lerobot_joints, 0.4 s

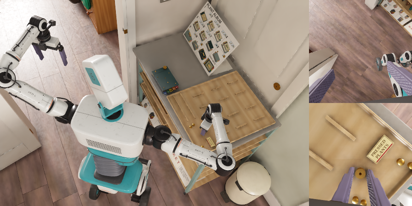R joints 86 104 -90 123 -92 86 130, 287 -466 21, 0 0 -100, -94 35 0, 31. L joints 10 134 5 98 136 -98 9, 324 432 313, 0 0 -100, 0 -100 0, 128. Torso joints 313. Base. Camera -485 -298 1476, 51 10 -85, 26 -97 4
{"right_j1.pos": 86.1, "right_j2.pos": 103.5, "right_j3.pos": -90.4, "right_j4.pos": 123.1, "right_j5.pos": -91.6, "right_j6.pos": 85.8, "right_j7.pos": 130.3, "right_grip.pos": 24, "left_j1.pos": 10.4, "left_j2.pos": 133.7, "left_j3.pos": 4.8, "left_j4.pos": 97.7, "left_j5.pos": 135.5, "left_j6.pos": -98.4, "left_j7.pos": 8.9, "left_grip.pos": 100, "t1.pos": 313.2, "forward.pos": 0.0, "left.pos": 0.0, "turn_left.pos": 0.0}

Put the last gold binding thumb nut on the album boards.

{"right_j1.pos": 86.0, "right_j2.pos": 103.6, "right_j3.pos": -90.5, "right_j4.pos": 123.1, "right_j5.pos": -91.7, "right_j6.pos": 85.6, "right_j7.pos": 130.3, "right_grip.pos": 10, "left_j1.pos": 10.4, "left_j2.pos": 133.7, "left_j3.pos": 4.7, "left_j4.pos": 97.7, "left_j5.pos": 135.5, "left_j6.pos": -98.4, "left_j7.pos": 8.9, "left_grip.pos": 100, "t1.pos": 313.2, "forward.pos": 0.1, "left.pos": 0.1, "turn_left.pos": 0.0}
